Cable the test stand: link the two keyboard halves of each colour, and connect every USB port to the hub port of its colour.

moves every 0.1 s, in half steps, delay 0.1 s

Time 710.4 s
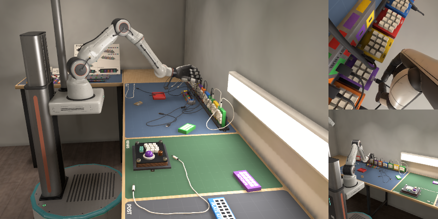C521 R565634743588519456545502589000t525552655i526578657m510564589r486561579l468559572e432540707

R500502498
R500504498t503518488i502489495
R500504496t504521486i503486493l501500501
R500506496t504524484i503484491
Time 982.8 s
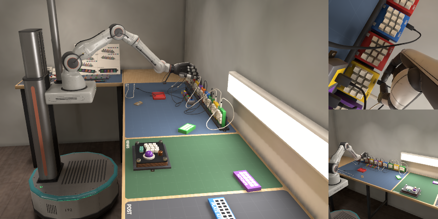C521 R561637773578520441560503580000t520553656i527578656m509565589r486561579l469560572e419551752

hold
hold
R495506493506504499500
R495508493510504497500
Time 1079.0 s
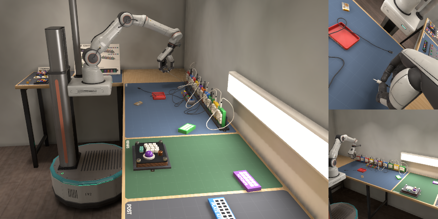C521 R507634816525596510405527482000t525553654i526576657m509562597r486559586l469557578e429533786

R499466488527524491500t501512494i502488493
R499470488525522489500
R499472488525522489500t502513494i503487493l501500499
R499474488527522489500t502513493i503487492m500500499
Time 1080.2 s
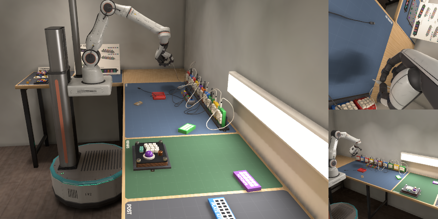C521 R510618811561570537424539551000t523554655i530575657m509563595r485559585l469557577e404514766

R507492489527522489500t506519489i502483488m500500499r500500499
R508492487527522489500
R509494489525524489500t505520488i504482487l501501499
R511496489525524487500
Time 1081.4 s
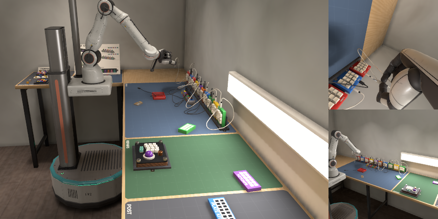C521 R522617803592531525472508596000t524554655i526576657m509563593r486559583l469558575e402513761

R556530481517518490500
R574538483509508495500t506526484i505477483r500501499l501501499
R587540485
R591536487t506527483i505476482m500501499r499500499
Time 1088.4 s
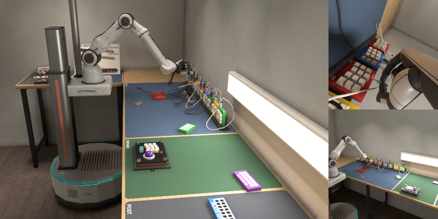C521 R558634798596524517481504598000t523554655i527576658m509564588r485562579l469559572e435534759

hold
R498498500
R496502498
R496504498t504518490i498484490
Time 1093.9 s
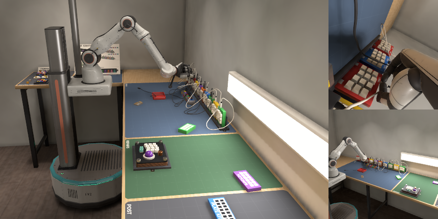C521 R558639799596522518481504598000t524554655i526576657m509565589r485561579l469560572e438538759

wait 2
R498510500
R498504500
R498500500
R498496500
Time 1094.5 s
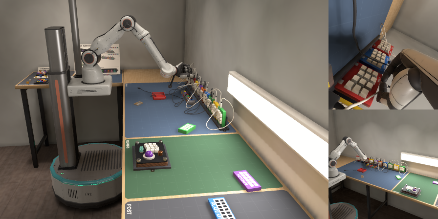C521 R558639799596523517481504598000t524554655i526576657m509565589r485561579l469560572e438538759

hold
Rt505529482i506472480
Rt504526485i505476483m500500499
Rt504522488i505479486m500500498r500501498l500501499
Rt503520490i504481488
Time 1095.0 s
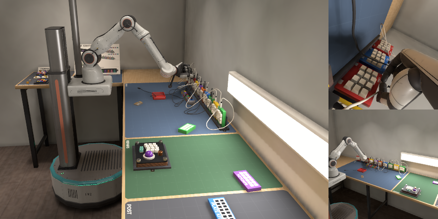C521 R558639799596523517481504598000t524554655i527576657m509565588r485561579l469560572e438537759

R498494500t504523488i505478486m500500501r500500499
Rt504526485i505476483r500500501l501499501
R500492500t505529483i506473481
Rt505532480i507471478r500500501
hold
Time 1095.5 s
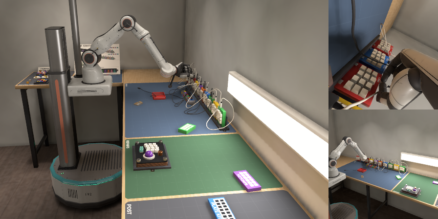C521 R558639799596523517481504598000t524554655i527576658m509565588r486562579l468560571e437537759

Ri507470478
Rt505531480i507471478l500500501
R500496500t504524486i505479485m500498504r500499502l501499502
Rt501508495i501495494m500499505r500498506l501498504
R498498500t500497499i499507499m500498514r500495510l502497510
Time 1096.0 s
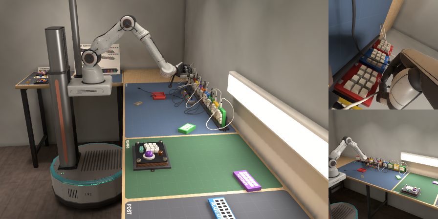C521 R558639799596523517481504598000t524554655i526576657m509563591r486561581l468559573e438537759

Rt500495500i499509500m500499508r500497511l501498506
Rt500494500i499509500
Ri500504500m499500503r500500503l500500502
R492500497t500499500i499500500r500500502
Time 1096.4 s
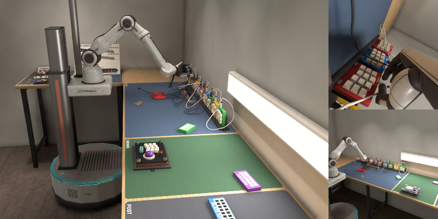C521 R558639799596522517481504598003t525549654i525585656m509562600r486557592l469556580e438537759

R481496494i500499500m500500503l501500502
R471488493m500500503l501500502
R463482492t500501500
R455470491i500499500l500499502
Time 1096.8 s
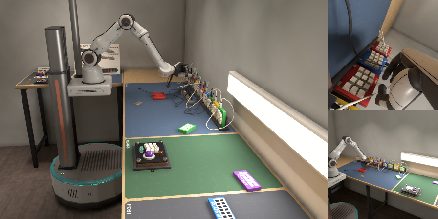C521 R553637798596522517481504598003t524548654i525585656m509561604r486557594l470556583e436535759

R449464492m500501501
R465474494
R488492497
hold
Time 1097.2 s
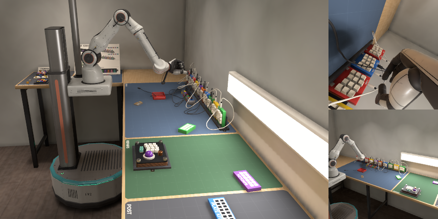C521 R545632796596522517481504598003t525549654i525585657m509562606r486557594l469555585e428528758

hold
R482486500t500497500i500503500
R464476498502502502500t500496500
R448468500503506508500i499503500
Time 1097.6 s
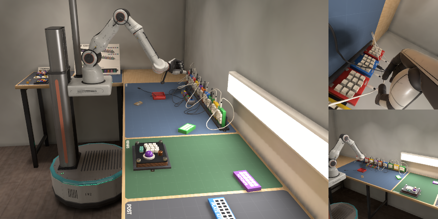C521 R543630797596523517481504598005t525548654i525586657m509562606r486557594l469555585e427527758

R442466503506510515500
R444466505511514521500
R450474504511516527500
R460480505512516529500
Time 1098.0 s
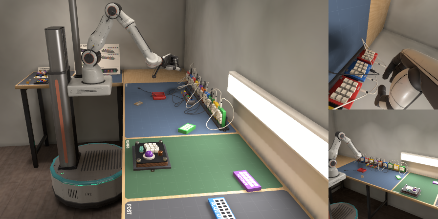C521 R531624797594534511490496599009t524545654i525588657m509562606r486557594l469555585e414518760

R466482504514518529500
R470486506514518529500
R472488505512518529500
R474490505512518529500
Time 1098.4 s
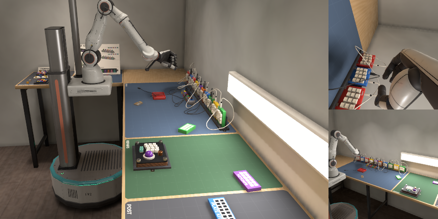C521 R524622797585553502506486599009t525545654i525588657m509562606r486557594l469555585e401512762

R476492505514518529500
R478494505514516529500
R480494504512516529500
R482494504512518529500
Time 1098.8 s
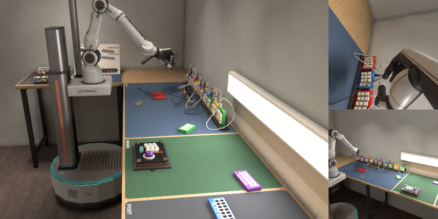C521 R518622798571570498523480595009t525545654i525588657m509562606r486557594l469555585e393510763

R482494504512518529500
R482496504514516529500
R482496504514516529500
R484496504514518531500
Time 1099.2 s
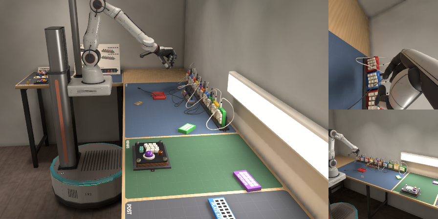C521 R514622799554584496540478589009t525545654i525588657m509562606r486557594l469555585e389509764

R486498504512518531500
R486498504512518529500
R484500504514518529500
R486498504514518529500
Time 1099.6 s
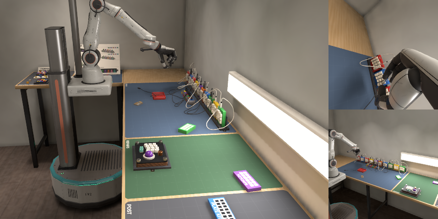C521 R510622800534594499556481581009t525545654i525588657m509562606r486557594l469555585e388508764

R486500504512518531500
R488498503512518529500
R486500504512518529500
R488502501512520529500
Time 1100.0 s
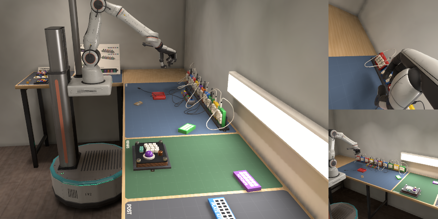C521 R506623802513599504570488571009t525545654i525588657m509562606r486557594l469555585e390509764

R488502501512520529500
R486500504511516527500
R486500504511514525500
R490500501506510515500
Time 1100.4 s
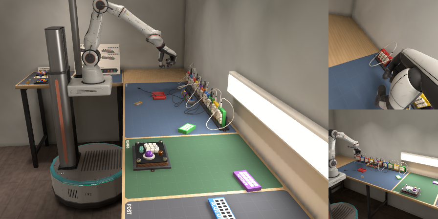C521 R503624803493599513580498560009t525545654i525588657m509562606r486557594l469555585e393510764

hold
hold
hold
B499500500
B491500500
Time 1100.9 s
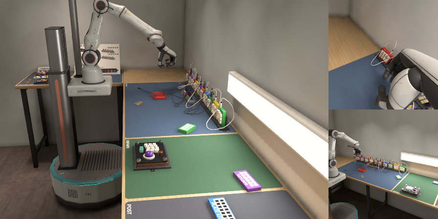C521 R502624803489598515582501557009t525545654i525588657m509562606r486557594l469555585e394510764

B476500500
R494496499 B460499500
B451499501
R496496498502500498500 B451499501
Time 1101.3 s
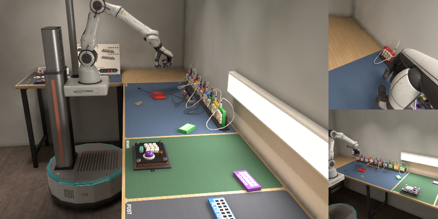C521 R493624802488598514582502557009t525545654i525589657m509562606r486557594l469555585e384510763

B457500500
B470500500
B486500500
hold
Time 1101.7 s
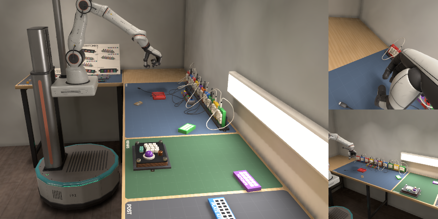C521 R473623800489598515582500557009t525545654i525588657m509562606r486557594l469555585e366510761

R506502499
hold
hold
hold
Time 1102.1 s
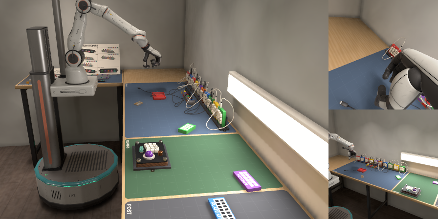C521 R474624799489598515582500557009t525545654i525589657m509562606r486557594l469555585e366510760

hold
hold
R488510497
R473524495
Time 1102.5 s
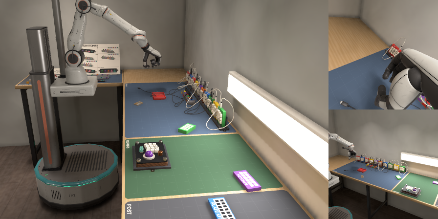C521 R474624799489598515582500557009t525545654i525589657m509562606r486557594l469555585e366510760

R461540493
R455550493
R451564492
R453576492
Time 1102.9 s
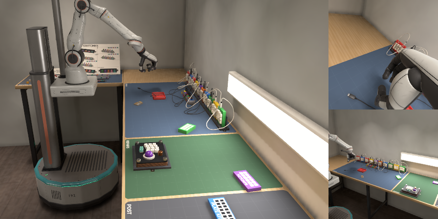C521 R465633798489598515582500557009t525545654i525589657m509562606r486557594l469555585e364510760

R461580493
R473574495
R486560498500502500500
R494544499
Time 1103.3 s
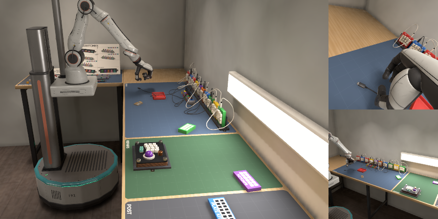C521 R458650797489598515582501557009t525545654i525589657m509562606r486557594l469555585e369511760

R498522498
hold
hold
hold
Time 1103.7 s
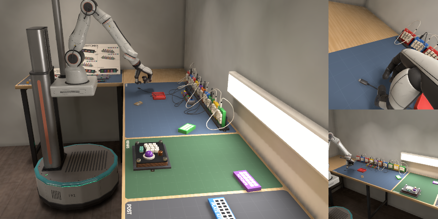C521 R457655797489598515582501557009t525545654i525589657m509562606r486557594l469555585e374513761

R498498500
hold
R491504509
R481514524500498500500
R472526534
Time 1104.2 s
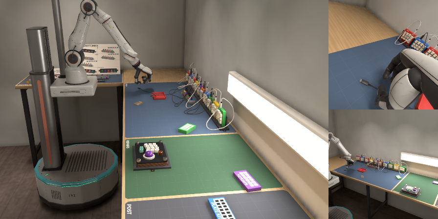C521 R456656799489598515582501557009t525545654i525589657m509562606r486557594l469555585e374513761

R472532536
R477536529
R486536518500498500500
R493530507
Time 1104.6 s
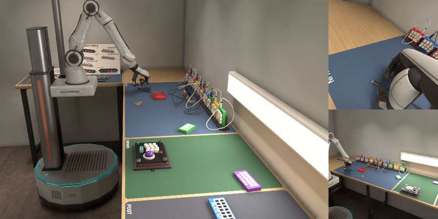C521 R451663806488598515582501558009t525545654i525589657m509562606r486557594l469555585e377514764

R496522502
R498516500
R500510500
hold
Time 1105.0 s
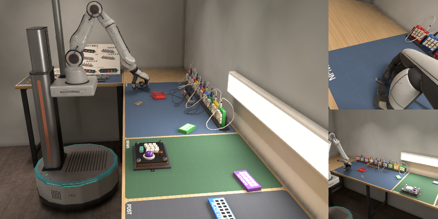C521 R450668807488598515581501558008t525545654i525588656m509562606r486557594l469555585e382516765

R498502498
hold
Ri500500501
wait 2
Rt499500501
R500502496
hold
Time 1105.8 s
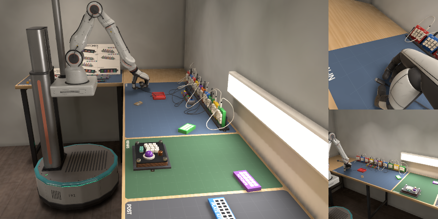C521 R450668807488598515581501558008t525545654i525588656m509562606r486557594l469555585e382516765

Rt499505500i500495500
R498504498
Rt500504500i500495500
Rt500502500i500495500
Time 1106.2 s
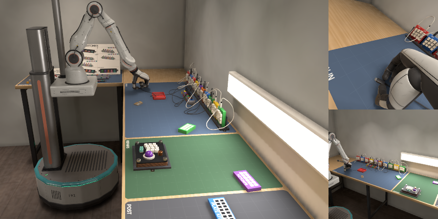C521 R451668806488598515581501558003t524549654i525584656m509562606r486557594l469555585e382516765

Rt500502501
R498502498500500502500t500502501i500496501
Rt500498500i500500501
Rt500500499i500498499m500500499r500500499l501501499
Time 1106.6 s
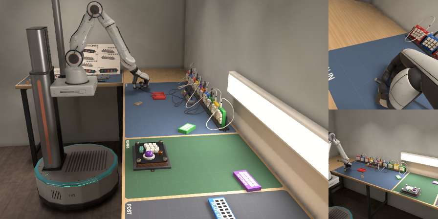C521 R451668806488598515581501558000t524551654i526581657m509562606r486557594l469555585e382516765

Rt501502499i501498498m500500496r500500496l501501497
Rt501503499i501497498m500499495l501501496
Ri500497499m500500495r500500496l500500496
Rm500500496r500501496l500501497
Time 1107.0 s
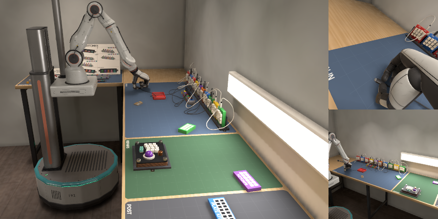C521 R451669806488598515581501558000t525551653i526580656m509562602r486557591l470556582e382517765

Rm500501496l500501497
Rt500503499r500501497
Rt500504499i500497499m500500497r500501497l500501498
R498498500i501496499
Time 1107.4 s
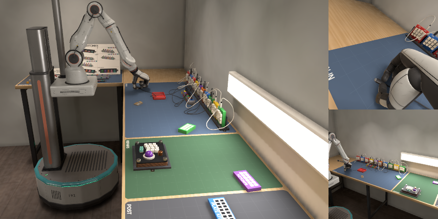C521 R451669806488598515581501558000t525551653i526579656m509562597r486558587l469557578e382517765

R498492500t501505498i501495498m500500499r499501499l501500500
R498482500t501506498i501494497m500500501
R498472498t501507498i501493497m500500499r500501499l501500500
R500464498500500498500m500501497r500501497l500501498
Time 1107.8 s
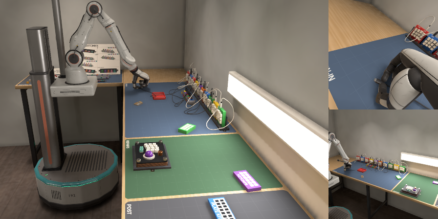C521 R450667806488598515581501558000t524551654i526579656m509562595r486558585l470558577e381516765

R500458496501500494500m500501496l500501497
R505444495503500488500t501507497m500501496r500501497l500501497
R512430499502498480500t501508496i502492496r500501497
R521424506501494474500t501510495i502491495m500501498r500502498l500500498
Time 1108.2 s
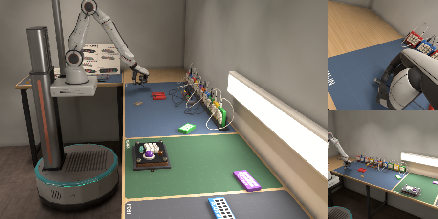C521 R451657806493599516581497558000t524552654i526579657m509563591r486559582l469559574e372512763

R527430511498490470500t501511495i502490494
R536442516498488468500t501512495i501489494
R543450521496486466500i502488494m500500501r499500500l501500501
R545460525494486466500t502513494m500499501r499500501
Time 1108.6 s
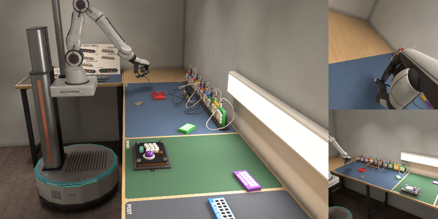C521 R459642808514598515575480563000t524552654i526579657m509564589r486561580l469559572e361509762

R547466527492486467500i503487493
R548472529488488467500t502514493i502486492
R550478528486490465500
R550482530486490465500
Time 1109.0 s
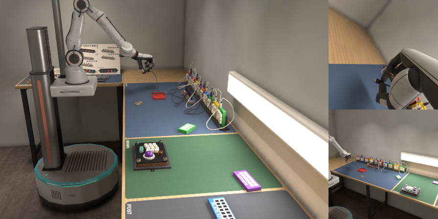C521 R471634814536593511561468573000t525552655i526579657m509563591r485561581l469559573e361509763

R550484532484490468500t502516492i503485491r500500499
R554486532482492468500
R554490532480494470500
R552492534478496470500t502517492i503484491m500501499r500500499l500500499
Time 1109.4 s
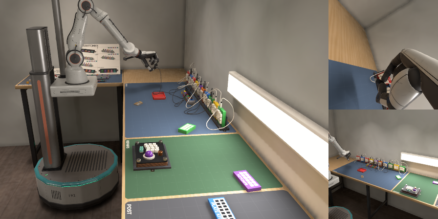C521 R483630821557582503547465581000t524552655i526579657m509563590r485561581l469559573e368511767

R554494534476496471500
R554496534474498471500
R556498534475500473500
R557500536473500475500
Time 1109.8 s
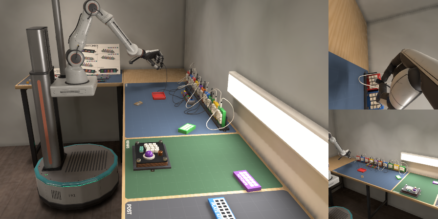C521 R497629828573568491537471588000t524552655i526579657m509564590r486561580l468559573e376515774

R559500535471502475500
R561500535471504475500
R563502535471506477500
R567504534469506477500
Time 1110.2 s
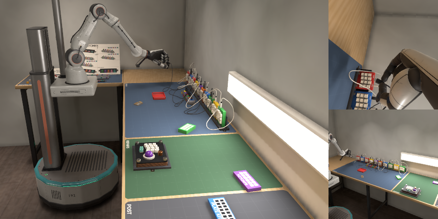C521 R511628835583551477535485592000t524552655i526579657m509564590r486561580l468559573e385521782

R569508536467508480500
R575510535470510481500
R583512536472512483500
R580514527480512486500
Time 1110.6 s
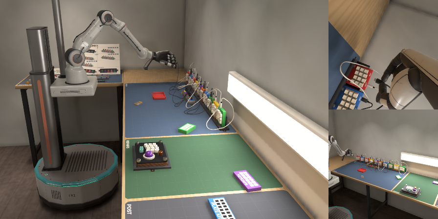C521 R527629843587531462540501592000t524552655i526579657m509564590r486561580l468559573e395533794

R565512518493506489500
R550510510501502492500
R538506501503500494500
R524504499
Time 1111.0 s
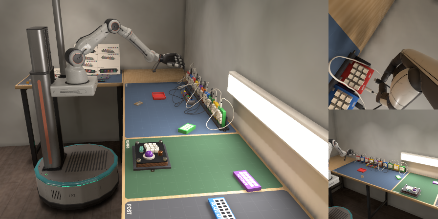C521 R542631847586521453547506588000t524552655i526579657m509564590r486561580l468559573e404547801

hold
R500498500502498498500t502515492i503485491m500500499r500501499
Rt501510495i502490494l501501499
Rt501507496i501492495m500500499
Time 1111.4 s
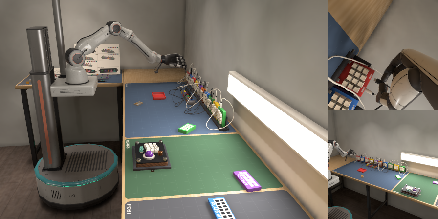C521 R545632847586520453547505588000t524552655i526579657m509564589r486561580l468559572e406550801

R500498498t501511494i502489493m500500501l501500500
R502498498t502514493i503486492m500500501
R506498497
R506498497t502515493i503485492
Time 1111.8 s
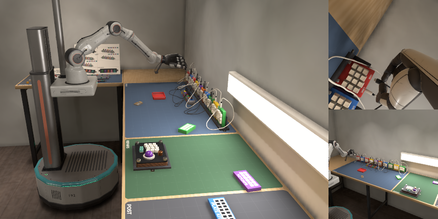C521 R545632847586520454546504588000t524552655i526579657m509564589r486562579l469559572e406550801

R504496500m500500499
hold
hold
R498498496
